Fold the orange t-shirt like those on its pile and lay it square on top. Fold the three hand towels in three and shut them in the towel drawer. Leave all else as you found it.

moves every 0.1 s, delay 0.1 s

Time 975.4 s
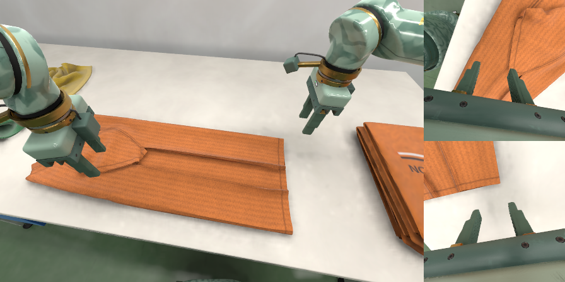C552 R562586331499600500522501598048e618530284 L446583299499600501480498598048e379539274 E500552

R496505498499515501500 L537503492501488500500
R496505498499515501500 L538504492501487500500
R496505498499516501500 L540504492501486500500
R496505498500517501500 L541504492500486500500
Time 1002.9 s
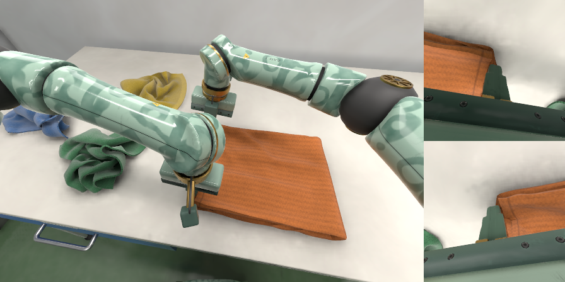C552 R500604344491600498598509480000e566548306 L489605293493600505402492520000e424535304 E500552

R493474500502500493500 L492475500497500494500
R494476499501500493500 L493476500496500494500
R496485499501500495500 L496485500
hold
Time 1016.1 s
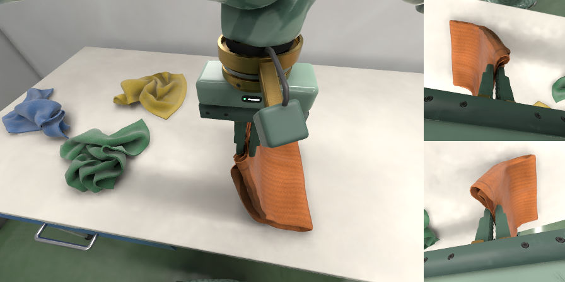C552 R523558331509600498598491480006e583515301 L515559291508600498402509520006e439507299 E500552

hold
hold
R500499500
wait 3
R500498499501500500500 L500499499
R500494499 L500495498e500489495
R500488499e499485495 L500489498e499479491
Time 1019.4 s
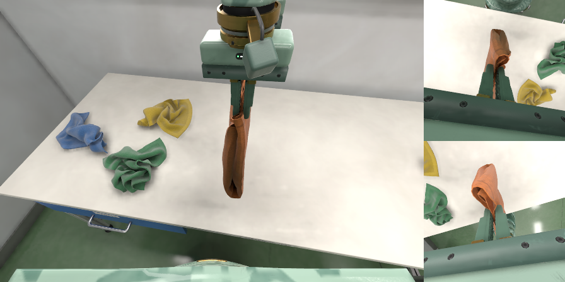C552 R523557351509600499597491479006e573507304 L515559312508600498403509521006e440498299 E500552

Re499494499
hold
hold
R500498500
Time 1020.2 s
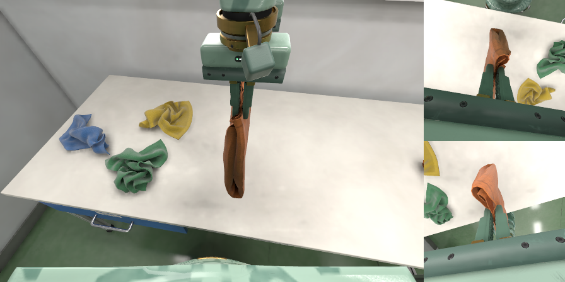C552 R523558352509600498598491480006e572508305 L515560313509600498403509521006e440499300 E500552

hold
hold
hold
R501499501500503501500 L496498502500503500500
R501499502500506501500 L493498504500506501500
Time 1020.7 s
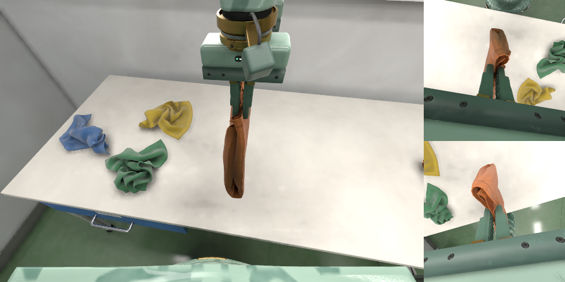C552 R524558352508600498597492478006e573508305 L515560313508600498403509522006e439499300 E500552

R502499503500508502500 L491498505500508502500
R502499503501509502500 L490499506500509502500
R503499503501510502500 L490499507501510502500
R502499503501511502500 L489498508501510502500
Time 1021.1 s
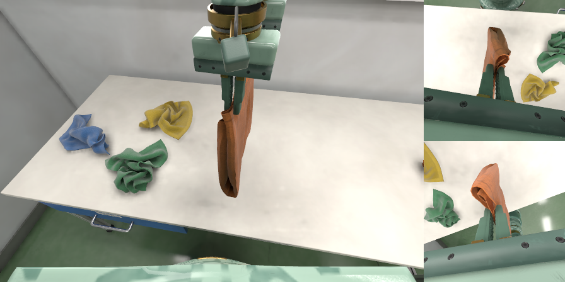C552 R524558353505600498594494466006e574509305 L511559316506600498406506534006e437501301 E500552

R502499503501512502500 L487498509501511503500
R502499503501512502500 L487499510501512503500
R503498503501513502500 L487499512501513502500
R503498503502514502500 L487499512502513502500
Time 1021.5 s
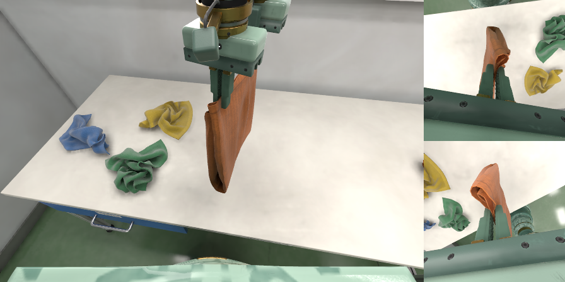C552 R525558355502600499586498450006e576511305 L505559321502600499414503550006e434503302 E500552

R502498502502514502500 L486499513502514503490
R501499501502514503500 L486498513502514503500
R501499501502515503500 L486498514502514503500
R501499501502515502500 L487498515503515503500
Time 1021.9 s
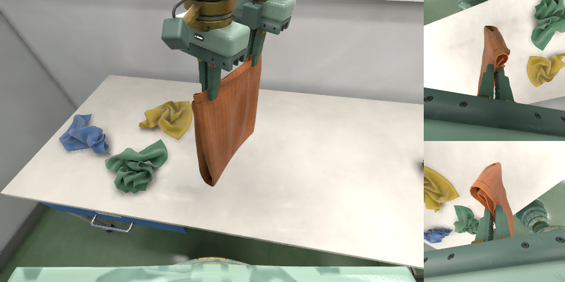C552 R526558356498600502574503433006e579512305 L499559326498600501426498567005e431506303 E500552

R501498501502515502500 L487499516503515502500
R501498500502514502500 L487499516503515502500
R500498500503514502500 L488498516503515502500
R500499499503515501500 L489499515503514502500
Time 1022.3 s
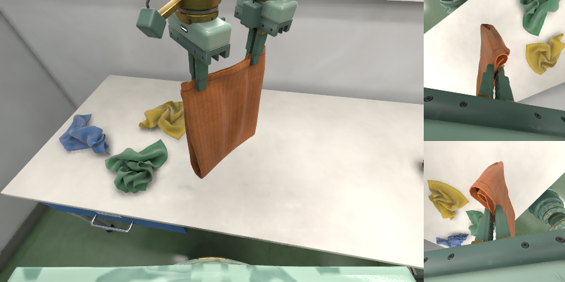C552 R526558357495600506558507419006e582513305 L494558333496600506443493582005e429509304 E500552

R499499499502514501500 L489499516503514502500
R499498499502513501500 L490498516503513502500
R498498499503513501500 L490498515503513501500
R498499498503513501500 L492499514503513501500
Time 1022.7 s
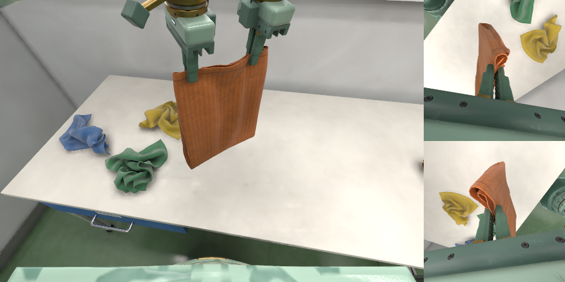C552 R526557356495599511540511409006e583513304 L489558340496599511460489591005e426513305 E500552

R498499498502512501500 L492499514503512501500
R498499499502511501500 L493498514503511501500
R498499499502510501500 L494499512502510501500
R498499498502510500500 L495499511502509500500
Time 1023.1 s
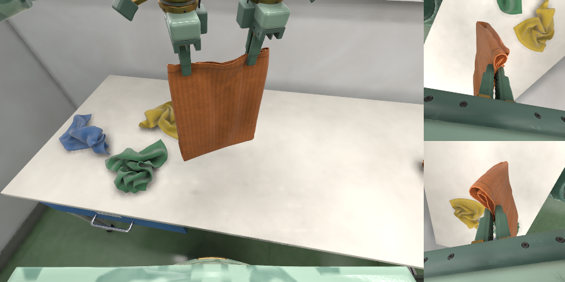C552 R525557356496599514524515404006e584514304 L486558346496599514476485596005e425517306 E500552

R498498498502509500500 L495499509502508500500
R497498498501507500500 L496499508502507501500
R498499499501504500500 L498499505
L499499501501502500500
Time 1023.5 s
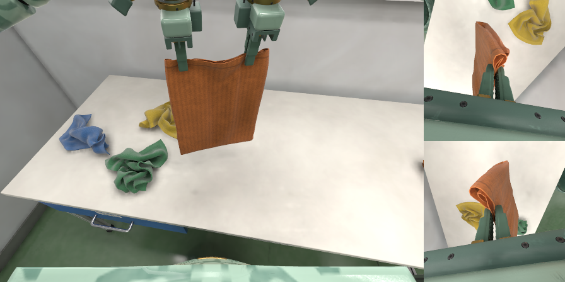C552 R524557356498599517514517402006e583513304 L484558350497599517485483597005e424519306 E500552

L500499499
hold
hold
hold
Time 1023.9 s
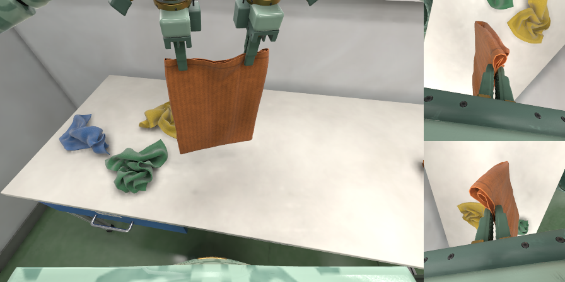C552 R524557356497599517514517403006e583513305 L484558350498598517486483597005e424519306 E500552

L501499499
hold
hold
hold
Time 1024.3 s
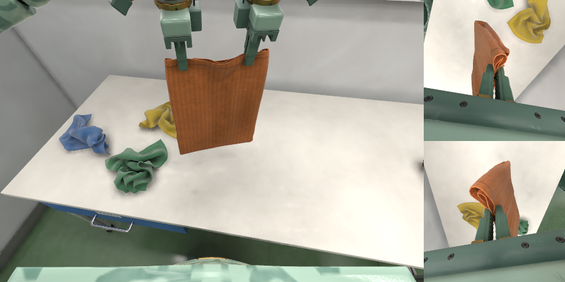C552 R524557356498599517514517403006e583513304 L484558350498598517486483597005e424519306 E500552

hold
B500498499
B499494499
B498490498
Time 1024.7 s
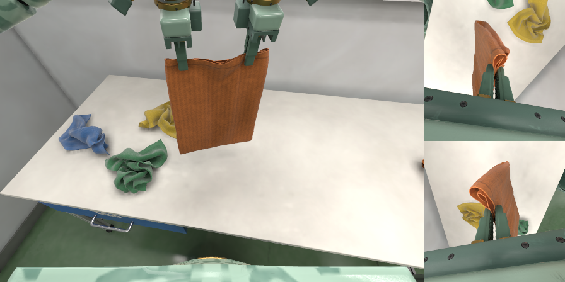C552 R524557356498599517514517403006e584513304 L485558350498598517486483597005e424519306 E500552

L502499499 B497487497
B497484496
B496480495
B495477494
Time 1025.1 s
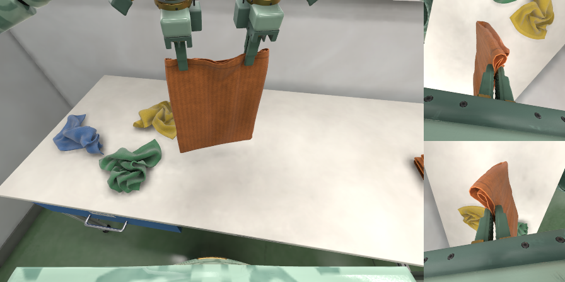C552 R524557356498599517514517403006e584513304 L485558350498598517486483597005e424519306 E500552

B495473493
B494470492
B493467492
B493465492
